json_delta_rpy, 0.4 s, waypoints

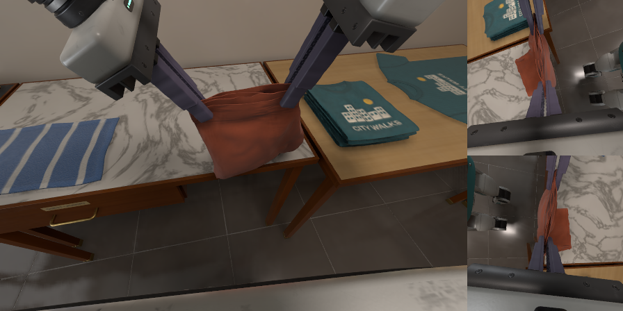R 387 -116 469, 19 20 -96, 98 2 20, 7. L 387 22 450, 19 -44 -88, -98 -2 -20, 6. Base. Head -5 52. Camera 145 -6 635, 61 -5 -79, -9 -100 0

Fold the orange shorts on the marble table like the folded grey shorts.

{"right": {"position": {"x": 12.5, "y": 4.9, "z": -8.0}, "rotation": {"roll": 4.5, "pitch": 0.1, "yaw": 1.9}, "grip": 0.03}, "left": {"position": {"x": 6.5, "y": 5.4, "z": 2.0}, "rotation": {"roll": 4.3, "pitch": 0.1, "yaw": 2.0}, "grip": 0.03}, "base": {"forward": -0.2, "left": 0.0, "turn_left": 0.0}, "head": {"pan": -0.1, "tilt": 0.0}}
